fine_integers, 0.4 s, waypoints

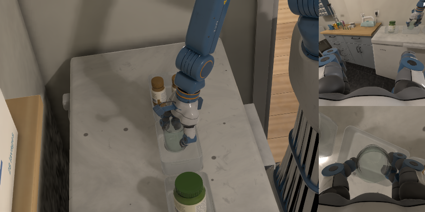R 201 -572 87, 9 -25 -96, -94 -33 0, 47, tips 0 -36 116, 16 37 118, -16 31 116. L 395 89 190, 36 -92 -15, -93 -36 -6, 115, tips 0 72 116, 15 -71 117, -15 -71 117. Camera 1153 -647 1101, -72 2 -69, 12 99 -8
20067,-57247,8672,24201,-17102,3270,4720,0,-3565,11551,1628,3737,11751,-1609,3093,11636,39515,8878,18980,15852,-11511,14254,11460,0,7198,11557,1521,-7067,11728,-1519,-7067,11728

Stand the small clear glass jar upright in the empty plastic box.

20023,-57238,5616,24320,-17139,3162,3313,0,-2563,11265,728,2337,11351,-809,2893,11536,39465,8882,19025,15847,-11512,14263,11460,0,7198,11557,1521,-7067,11728,-1519,-7067,11728
